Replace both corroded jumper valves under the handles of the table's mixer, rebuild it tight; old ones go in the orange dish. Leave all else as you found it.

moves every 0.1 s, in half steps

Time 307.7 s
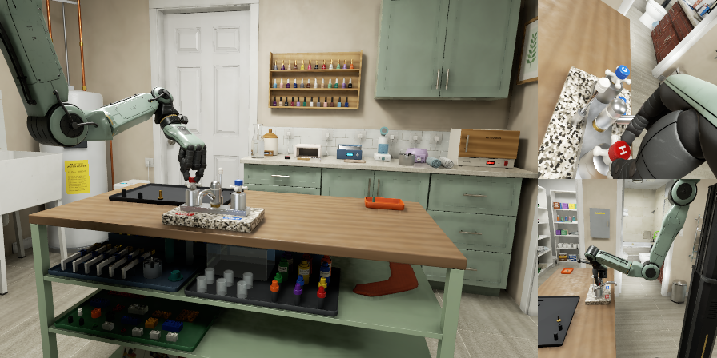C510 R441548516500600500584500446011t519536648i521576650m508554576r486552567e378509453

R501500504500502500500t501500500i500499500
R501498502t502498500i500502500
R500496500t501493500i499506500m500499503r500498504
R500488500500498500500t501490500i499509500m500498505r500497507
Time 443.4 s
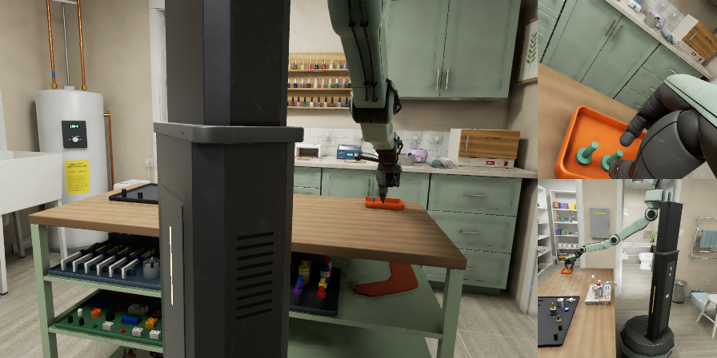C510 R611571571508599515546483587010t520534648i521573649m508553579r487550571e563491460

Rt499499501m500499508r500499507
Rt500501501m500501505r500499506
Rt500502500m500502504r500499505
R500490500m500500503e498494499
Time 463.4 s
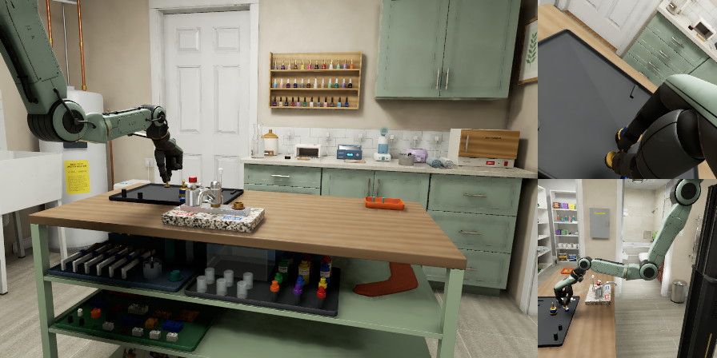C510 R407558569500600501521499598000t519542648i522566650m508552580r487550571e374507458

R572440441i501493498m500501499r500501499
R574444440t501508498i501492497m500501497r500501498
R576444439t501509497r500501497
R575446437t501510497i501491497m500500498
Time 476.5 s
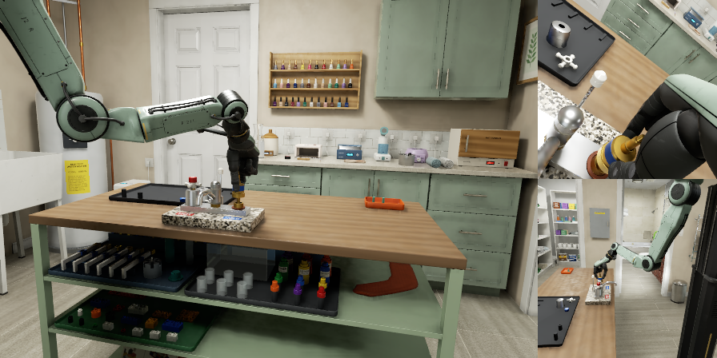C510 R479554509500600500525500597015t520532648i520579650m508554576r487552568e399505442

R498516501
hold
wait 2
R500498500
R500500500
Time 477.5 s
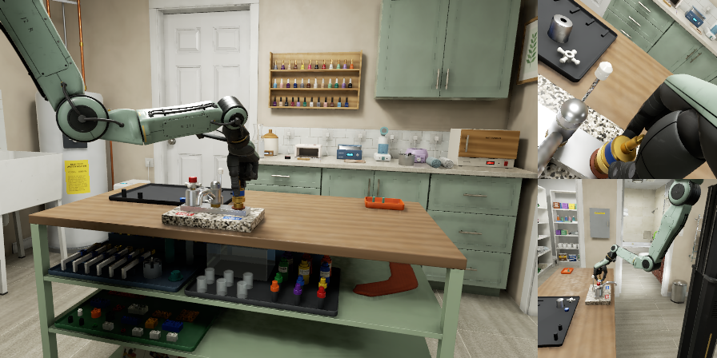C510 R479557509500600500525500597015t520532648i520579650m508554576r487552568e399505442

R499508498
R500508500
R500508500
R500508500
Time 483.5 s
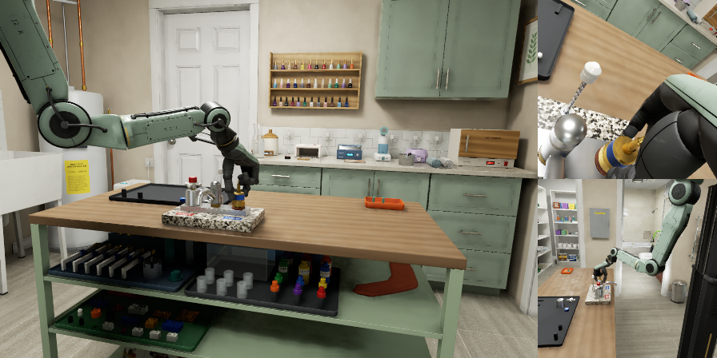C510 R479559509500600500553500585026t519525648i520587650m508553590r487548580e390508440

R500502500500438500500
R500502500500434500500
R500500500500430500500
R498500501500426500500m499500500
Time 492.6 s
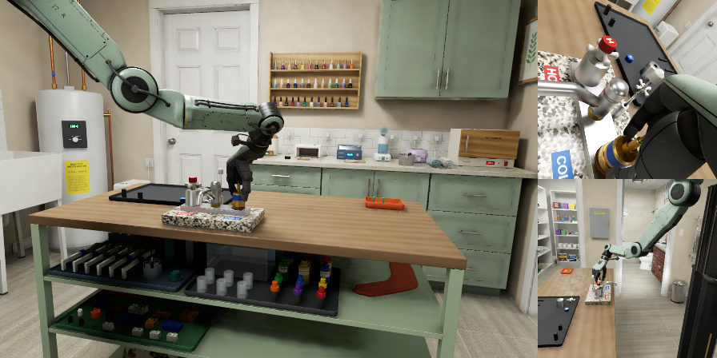C510 R479560509500600501437499578026t520525648i520588650m508553589r487548579e425487453

R497502499499452498500
R499502498497468499500
hold
hold
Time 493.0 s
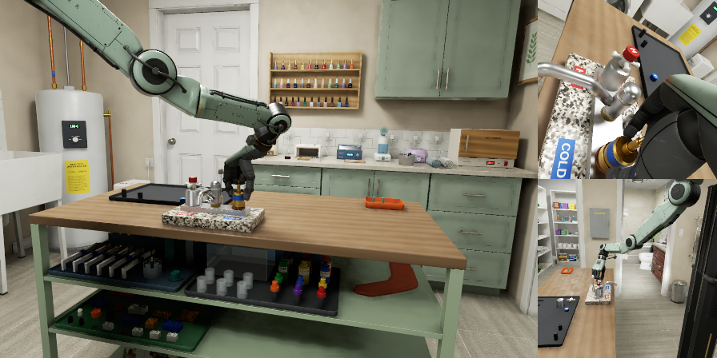C510 R479560509500600500420500560026t520525648i520587650m508552590r487548579e432478459

hold
Rt500501500i500498500
Rt500504500i500494500m501500500
hold
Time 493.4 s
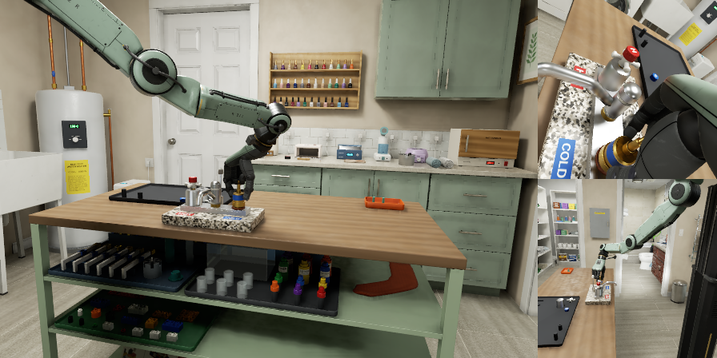C510 R479560509500600500420500561024t520526648i520586650m508552590r487548579e432478459

Rt500504500i500494500
Rt500503500i500497500
R499502498t500503500i500499499m499500500
Rt499500500i501496499
Rt500506499i501490498m500500498r500500499
Rt501512498i502485497m500500496r500500496
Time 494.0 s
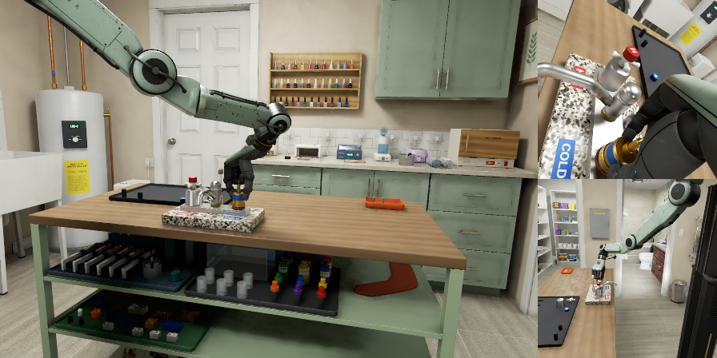C510 R478560509500600499420500561018t520530649i521581650m508552589r487548579e432478459

Rt501515497i502483496
R501500497502504499500m500500496r500500496
R501500497502518499500t502515496i502484496m500500496r500500497
R502502499500538500500m500500496r500500497
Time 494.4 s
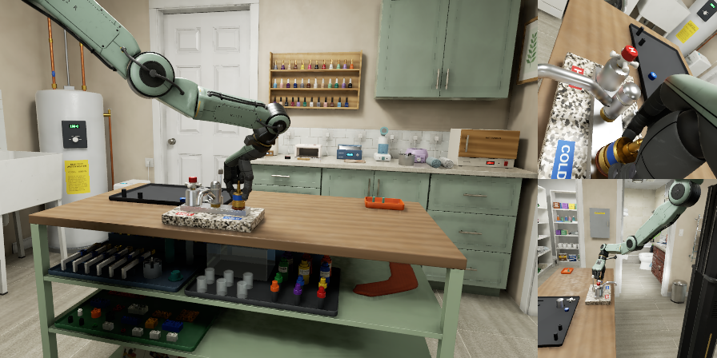C510 R478560509500600500424500565017t519531649i520580650m508553584r487549574e430481457

R502500499500554500500m500500496r500501497
R501500497502562499500
R501500497502568499500m500500496r500501497
R501500497500576500500
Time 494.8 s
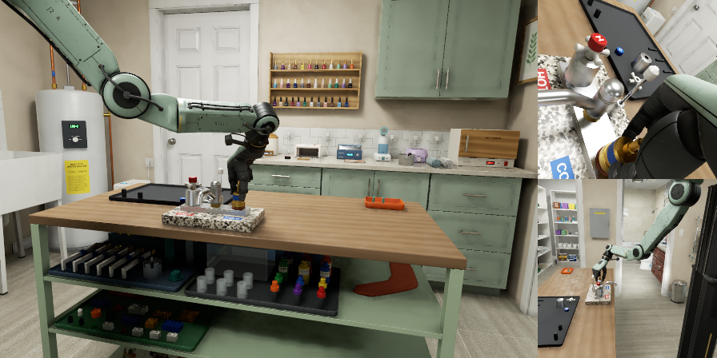C510 R478560509500600500458500591016t519531648i520580650m508553580r487550571e418493449

R501500497500582500500m500500497r500501497
R499500498501580497500m500501497
R499500498501578497500
R499500498502574499500r500501499
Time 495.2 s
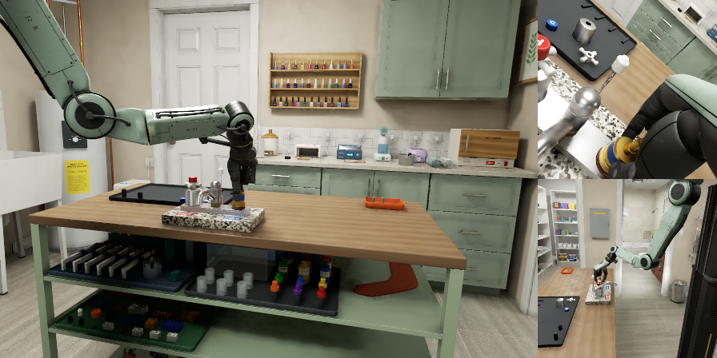C510 R478560509500600500516500599017t519531648i520580650m508554576r487551568e401504443

R499500498502568499500
R499500498500566500500
R499500498499564498500
R499500498499560498500
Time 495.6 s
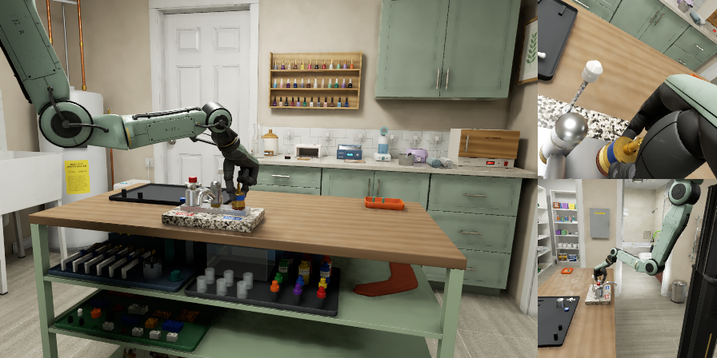C510 R479560509500600500561500579017t519531648i520580650m508554575r487551567e389508440

R499500498500558500500
R499500498500558500500
R499500498499558498500
R499502498499558498500
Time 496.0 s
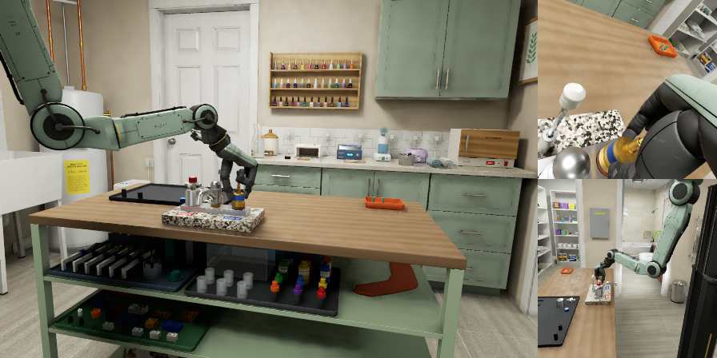C510 R479560509500600500588500547017t520531648i520580650m508554575r487551567e384509441

R499502498500558500500
R499502498500560500500
R499502498500560500500
R497502499500564500500
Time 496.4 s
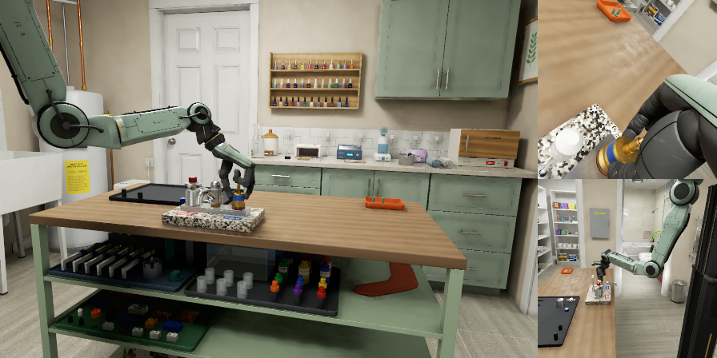C510 R479560509500600500600500505017t520531648i520580650m508554575r487551567e384509445

R497502499498568501500
R497502499498572501500
R500502500500576500500
R500502500500580500500
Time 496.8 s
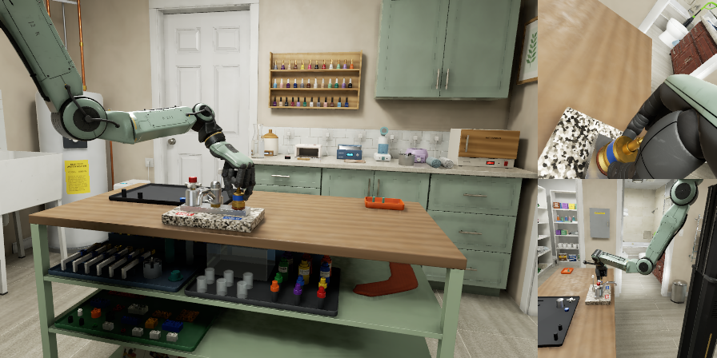C510 R479560509501600500588500453017t521531648i520580650m508554575r487551567e391504456

R498502501499582503500
R500502500499582503500
R500502500498562501500
R497502499500528500500
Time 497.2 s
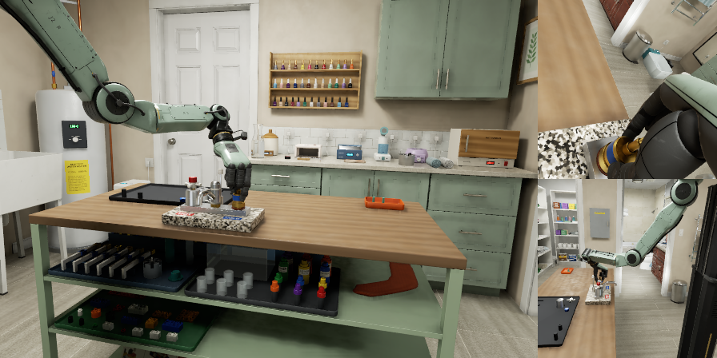C510 R479560509501600500550499414017t520531648i520580650m508554575r487551567e402494469

hold
hold
R500500500500500500500
hold
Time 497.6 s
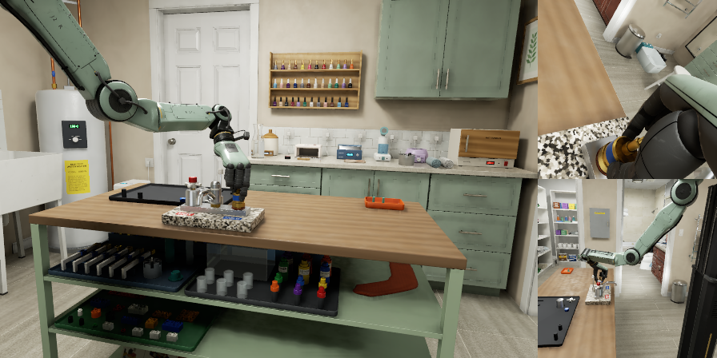C510 R479560508501600500548499412017t521531648i520579650m508554575r487551567e402494470

hold
hold
hold
R500502500500498500500t500508498i501491498
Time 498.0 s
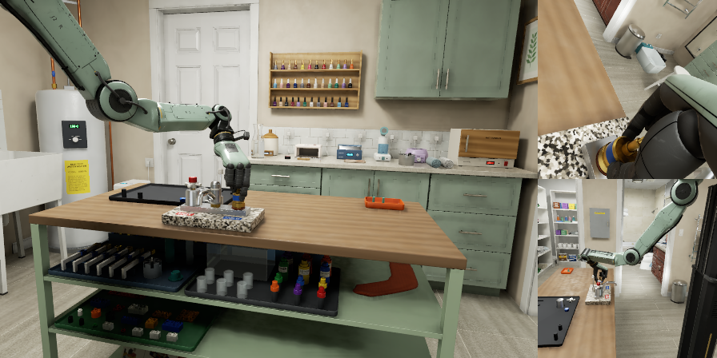C510 R479560508501600500548499412017t521531648i520579650m508554575r487551567e402494470

R498502501501496502500t500501500i500499500
R498502501501490502500t500499500i500501500
R500502500500482500500
R500502500500462500500t500499500i500501500
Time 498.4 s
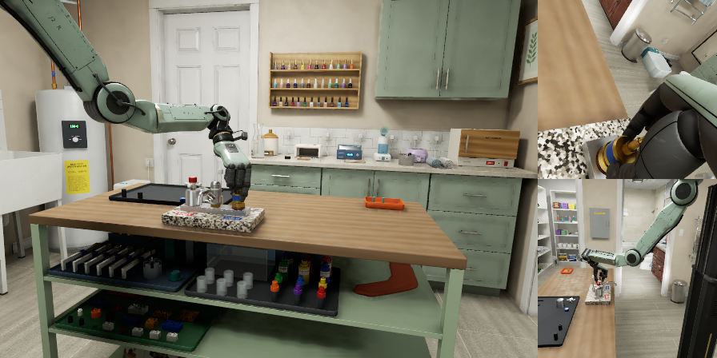C510 R479560508500600500553500415019t521529648i520581650m508554575r487551567e401495468

R498500501500444500500t500499500
R500498500502430499500t500496500i500504500
R500498500502424499500t499496500i499507499m500499506r500498505
R500500500502424499500m500499507r500497508
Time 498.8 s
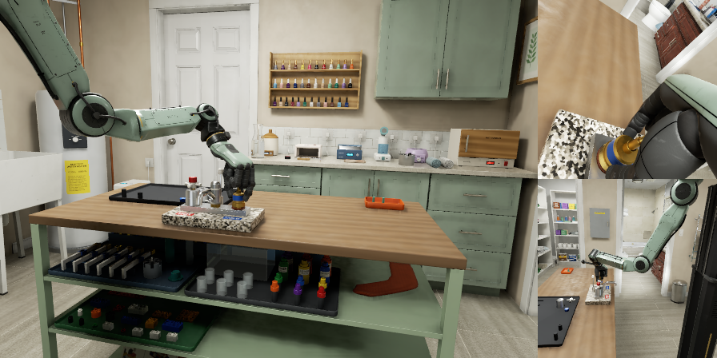C510 R478560509499600500585500447023t521527648i520584650m508554576r487551568e391504456

R500500500501426497500t499499500i500502500m500501508r500498509
R502500499501432497500m500500507r500499507
R500500500502436499500m500500506
R500498500502438499500i500499500m500500503r500500502
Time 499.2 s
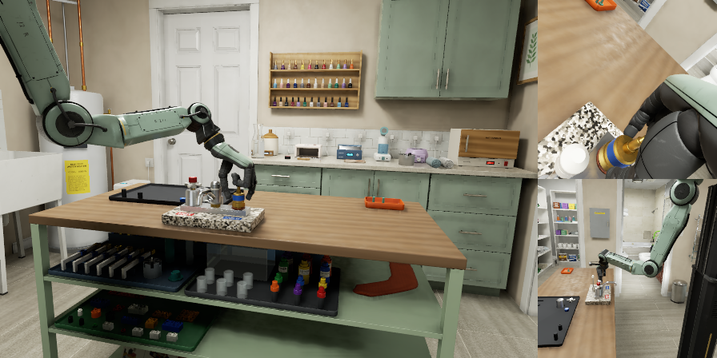C510 R478560509500600499600500504026t520525648i520588650m508553586r487548578e385508446

R500500500502442499500t499500500m500500503r500500501
R502502499503444501500m500500503
R503500501503444501500
R501500502500444500500m499500503
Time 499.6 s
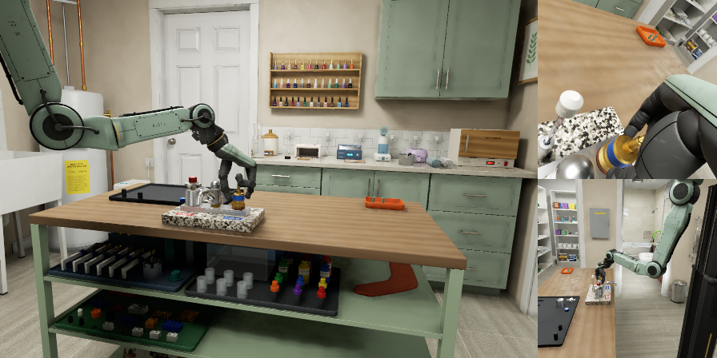C510 R478560508500600500591500541026t519525648i520587650m508553589r487548579e384509441

R500500500500444500500
R500500500500444500500
R500502500500442500500
R500502500500440500500
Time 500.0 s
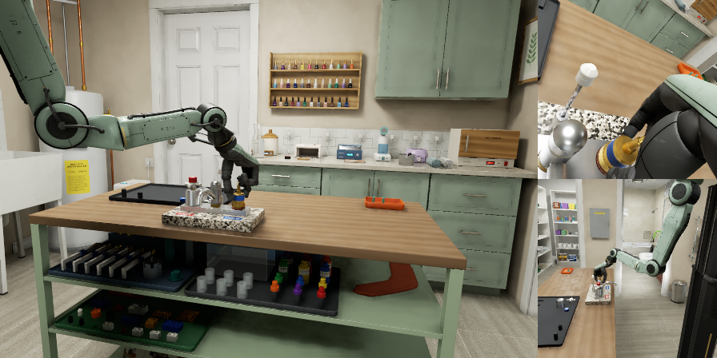C510 R479560508500600500561500579026t519525648i520587650m507552591r487548579e389508440

R498500501500440500500m501500500
R498500501500436500500
R500500500500432500500
R498502501500428500500m500501500
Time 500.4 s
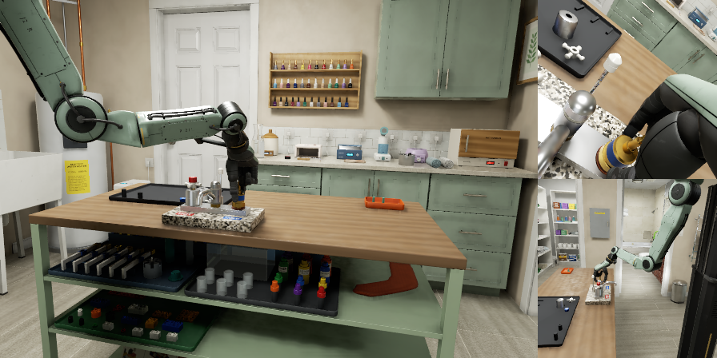C510 R479560508500600500517500599025t519525648i520587650m508552590r487548579e400504442

R498502501500424500500
R498500501498422501500m499501500
R498500501497424499500
R498500501499428498500
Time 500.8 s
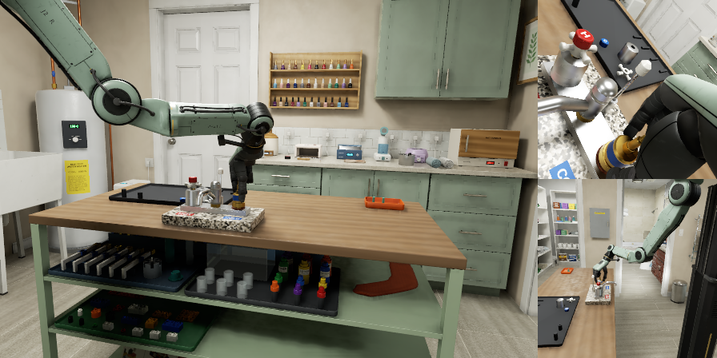C510 R479560509500600500460500592026t519525648i520587650m508553589r487548579e417494449

R498500501500436500500m500500501
R497500499500444500500
R497500499499450498500
R499502498499468498500
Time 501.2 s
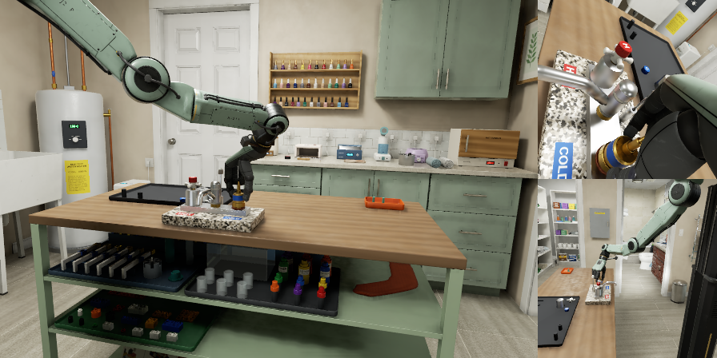C510 R479560509500600501424500565026t519525648i520587650m508552589r487548579e430481457

R499502498498488501500
R499500498
hold
Ri500499500
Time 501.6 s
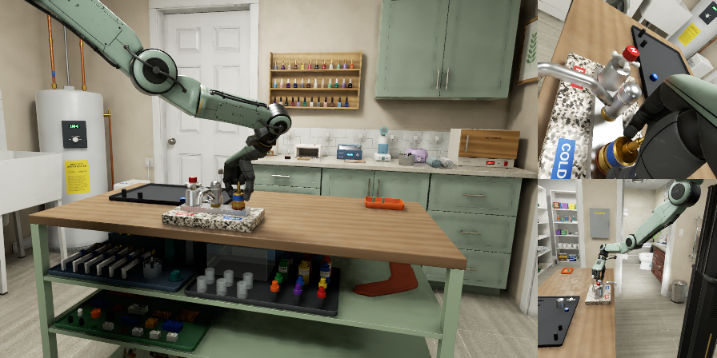C510 R479560509499600500421499561026t519525648i520587650m508553589r487548579e432478459

Rt500504500i500495500
hold
Ri500495500
Rt500503500i500494500
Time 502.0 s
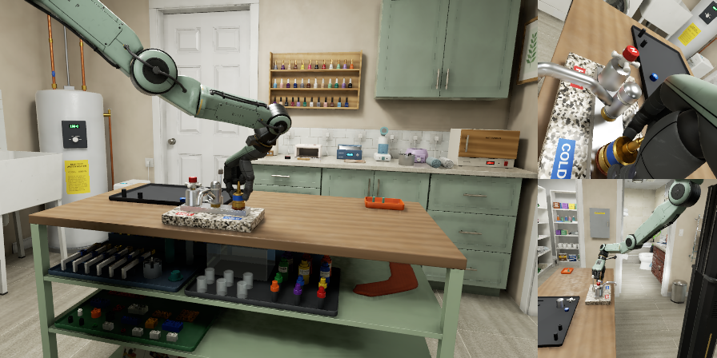C510 R479560509499600500421500561019t519529648i520582650m508553589r487548579e432478459

Rt500503500
Ri500499500
Rt500499500i500497499
Rt500504499i501492498m500500499
Rt501510498i502487497m500500496r500500497
Rt501515497i503483496r500500496
R501502497501516497500m500500496
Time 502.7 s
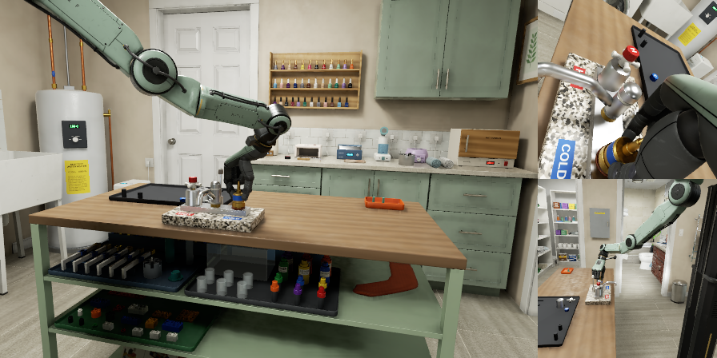C510 R478560509499600500421500561016t519531648i521579650m508553586r487548577e432478459

R501502497501536497500m500500496r500500497
R501500497500552500500m500500496r500500497
R501502497500562500500t504513497m500500496r500500497
R501502497500568500500m500500496r500501497
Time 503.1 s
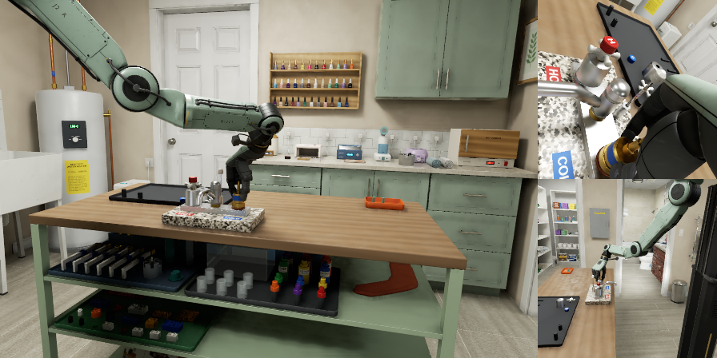C510 R478560509500600500446500584015t517532648i521579650m508553582r487548573e422490452

R501500497502576499500m500500496r500501497
R501502497502582499500
R500502496499580498500m500501497r500501497
R498502497499578498500
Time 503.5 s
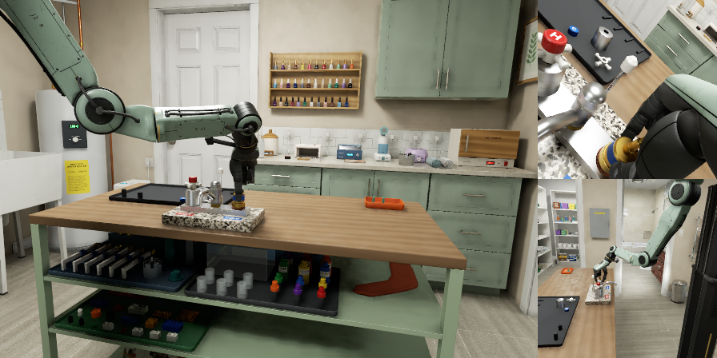C510 R479560509499600500500500600015t518532648i521579650m508553578r487550570e405502444

R499502498502574499500
R498500497502570499500t504513497m500500499r500502499
R498500497500566500500
R499502498499564498500
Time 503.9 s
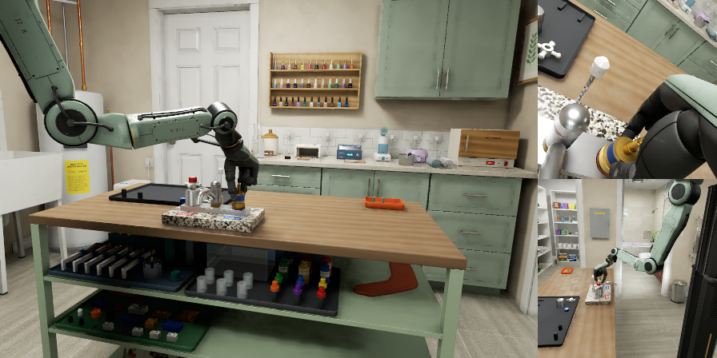C510 R479560509499600500545500589015t519532648i521579650m508554576r487551568e392507441

R499502498499562498500
R498500497500560500500
R498502497500558500500
R497502499499558498500
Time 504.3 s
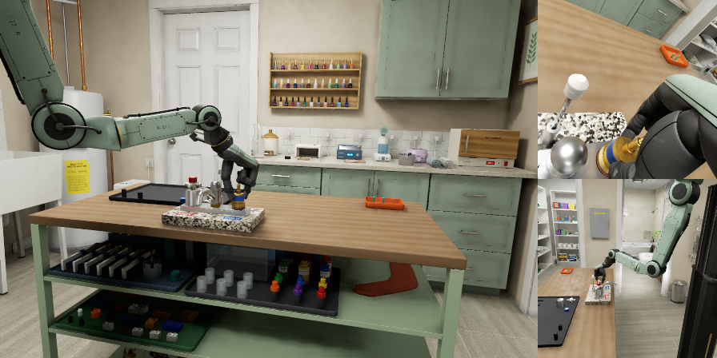C510 R479560509499600500582500557015t520532648i521579650m508554576r487552568e385509441

R497502499499558498500
R497502499500558500500
R497502499500560500500
R497502499500560500500
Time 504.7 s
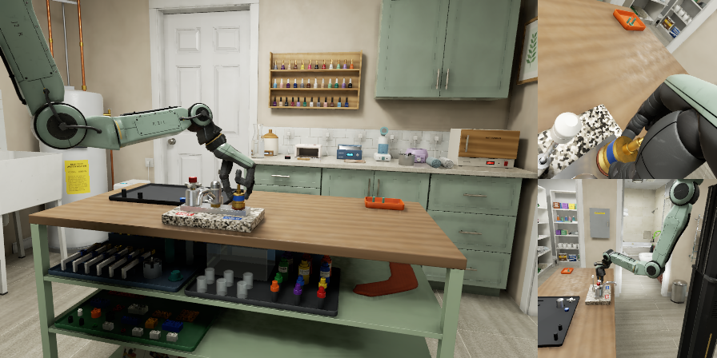C510 R479560509500600500599500517015t519532648i521579650m508554576r487552568e384509444

R497502499500562500500
R497502499500568500500t504513497
R497502499500572500500
R498502501498576501500
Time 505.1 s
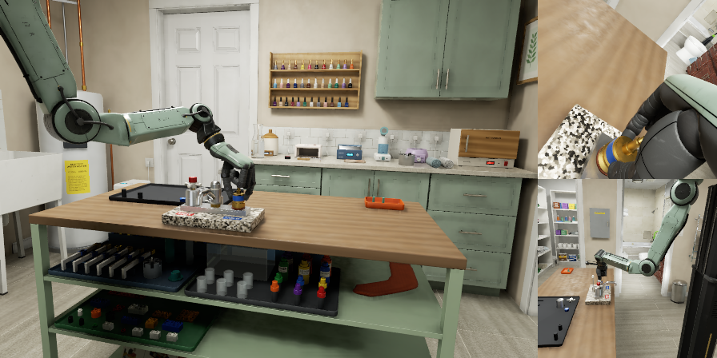C510 R479560508501600500595500468015t521532648i521579650m508554576r487552568e388506452

R498502501499580503500
R498502501501582502500
R498502501500584500500
R498502501498566501500
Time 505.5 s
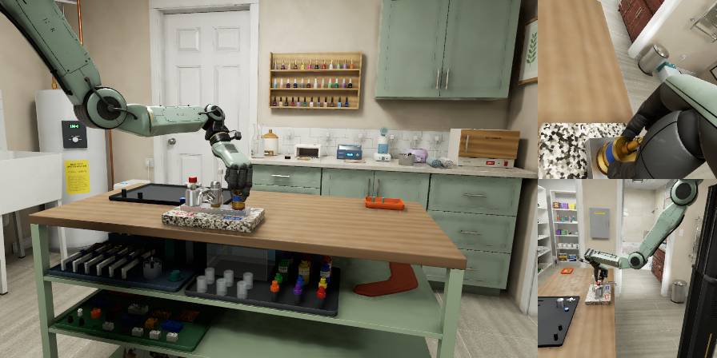C510 R479560508500600501566500425016t521532648i521579650m508554576r487552568e399497467

R500502500498532501500
hold
hold
hold
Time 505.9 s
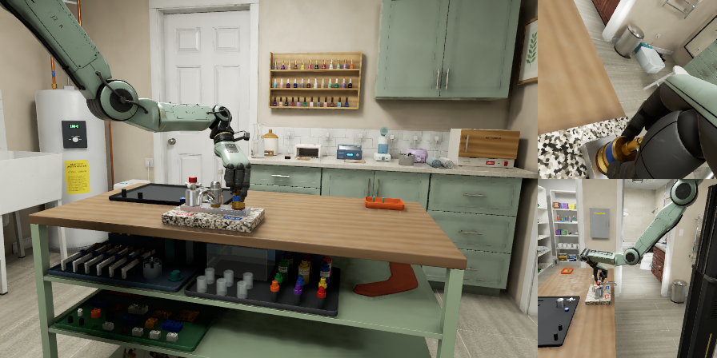C510 R478560508500600499548499412016t522531648i521579650m508554576r487552568e403493470

R501502502503498501500t501507499i501492498
R501502502503496501500t499500500i500500501
R500502500502490499500t500499500i500501500
R500502500500482500500
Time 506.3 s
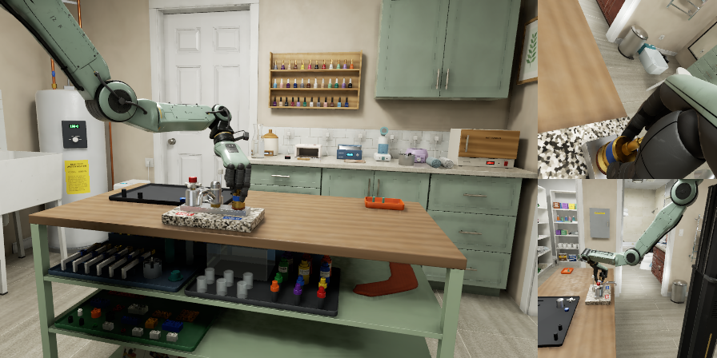C510 R478560508500600500551500414018t521530649i521580651m508554576r487552568e402495469

R501502502500462500500t500499500i500500499
R501500502502444499500i500501500
R500498500502430499500t500495500i500504500m500500501r500500501
R499498498501422497500t498493500i499506499m500499506r500498505
